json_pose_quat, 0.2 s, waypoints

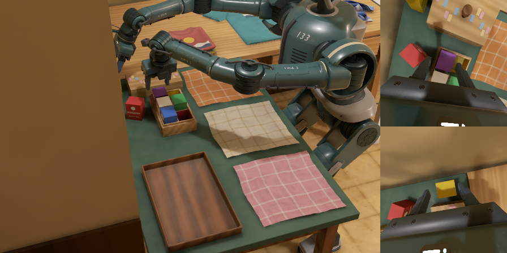R 702 -265 111, 47 0 -88, 2 -100 1, 69. L 572 -109 115, 5 -33 -94, -99 -13 -1, 60. Base. Camera 834 1271 1062, -20 -75 -63, -96 29 -3
{"right": {"position": [0.702, -0.265, 0.111], "rotation": [0.001, 0.970, 0.013, 0.243], "gripper": 0.069}, "left": {"position": [0.572, -0.109, 0.115], "rotation": [0.106, 0.739, -0.653, 0.131], "gripper": 0.060}, "base": [0.000, 0.000, 0.000]}

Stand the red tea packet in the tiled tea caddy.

{"right": {"position": [0.702, -0.266, 0.112], "rotation": [-0.001, 0.972, 0.012, 0.236]}, "left": {"position": [0.583, -0.107, 0.120], "rotation": [0.099, 0.782, -0.596, 0.150]}, "base": [-0.001, 0.000, 0.000]}
